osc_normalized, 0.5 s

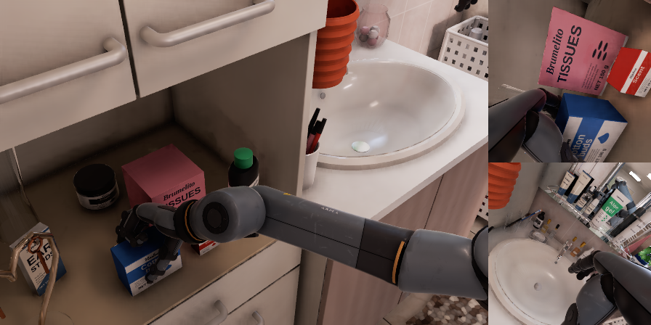R 476 54 338, 0 0 -100, 100 0 0, 96, tips 17 -13 122, 29 106 124, 6 107 125, -18 107 121. L 618 744 56, 16 59 -79, -99 6 -16, 70, tips 17 -4 124, 28 -92 125, 6 -90 124, -13 -40 66. Camera 111 918 681, 60 -47 -64, -62 -78 -1

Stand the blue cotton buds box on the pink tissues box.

[0.000, 0.000, 0.000, 0.000, 0.000, 0.000, -1.00, 0.000, 0.000, 0.000, 0.000, 0.000, 0.000, 0.000, 0.000, 0.000, 0.000, 0.000, 0.000, -0.001, 0.001, -0.007, 0.000, 0.000, 0.000, -0.17, -0.001, -0.069, 0.000, -0.007, 0.050, -0.003, 0.000, 0.069, 0.002, 0.000, 0.000, 0.000]
